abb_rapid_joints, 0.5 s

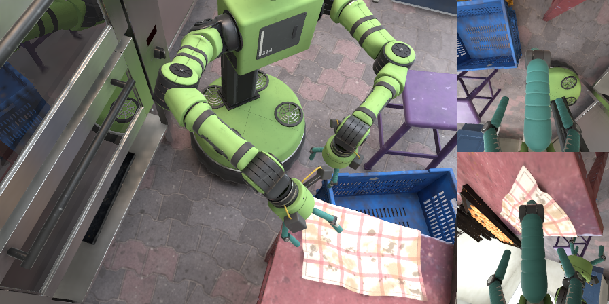R joints -54 142 55 66 135 -55 64, 667 -219 853, 49 41 -76, -58 -49 -64, 102. L joints 91 6 -87 71 90 -94 66, 513 -28 668, 0 0 -100, 0 -100 0, 102. Torso joints 415. Camera 751 -488 1639, -39 20 -90, 44 90 1
T_ROB_R: MoveAbsJ [-54.3,141.6,54.8,65.9,135.4,-54.5,64.1], vmax, fine, tool0;
T_ROB_R: g_MoveTo 102.0;
T_ROB_L: MoveAbsJ [91.0,5.5,-86.7,71.4,89.8,-93.5,66.0], vmax, fine, tool0;
T_ROB_L: g_MoveTo 102.0;
Set_torso [415.0];

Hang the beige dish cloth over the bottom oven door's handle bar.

T_ROB_R: MoveAbsJ [-64.5,142.1,57.1,69.8,134.3,-29.3,66.0], vmax, fine, tool0;
T_ROB_L: MoveAbsJ [91.0,5.5,-86.7,71.5,89.9,-93.5,66.0], vmax, fine, tool0;
